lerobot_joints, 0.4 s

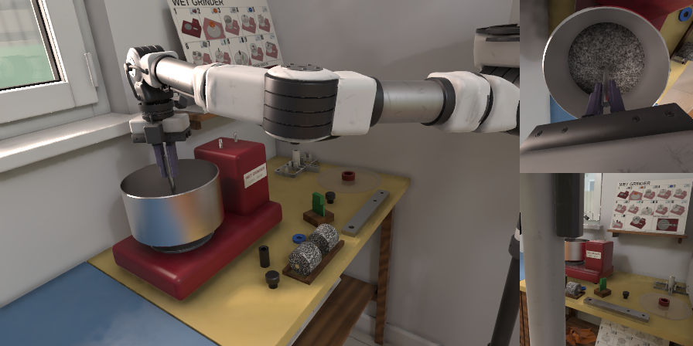R joints -39 96 85 70 86 97 48, 867 39 230, 1 0 -100, -98 -18 -1, 12. Torso joints 645. Base. Camera 447 638 498, 31 -87 -38, -95 -30 -8
{"j1.pos": -38.6, "j2.pos": 96.2, "j3.pos": 84.6, "j4.pos": 69.6, "j5.pos": 86.2, "j6.pos": 96.7, "j7.pos": 48.1, "grip.pos": 11, "t1.pos": 644.6, "forward.pos": 0.0, "left.pos": 0.0, "turn_left.pos": 0.0}

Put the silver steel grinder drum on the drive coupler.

{"j1.pos": -38.9, "j2.pos": 95.6, "j3.pos": 84.9, "j4.pos": 70.4, "j5.pos": 86.5, "j6.pos": 96.1, "j7.pos": 47.7, "grip.pos": 0, "t1.pos": 645.3, "forward.pos": 0.0, "left.pos": -0.1, "turn_left.pos": 0.0}
